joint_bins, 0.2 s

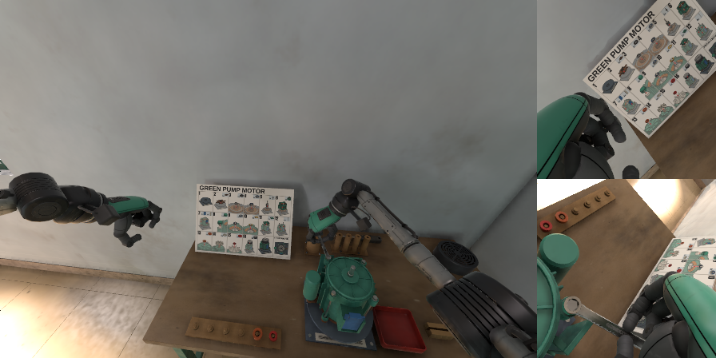R joints 51 15 -38 52 65 -85 -82, 543 -116 212, 6 -14 -99, -16 98 -15, 0, tips 18 35 106, 19 55 108, 6 45 64, -10 43 57, -22 42 52. L joints 33 105 -45 128 78 -38 25, 388 350 371, 0 0 -100, -98 21 0, 15, tips 17 -26 106, 18 -68 108, 6 -44 74, -10 -40 66, -21 -39 59. Torso joints 436. Base. Camera 89 11 755, 83 9 -55, 11 -99 0

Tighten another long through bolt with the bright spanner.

121 134 132 140 125 134 149 0 128 128 128 128 128 128 128 128 128 128 128 128 128 128 128 128 128 128 128 128 128 128 39 128 128 128 128 128 128 128 128 128 128 128 128 128 128 128 128 128 128 128
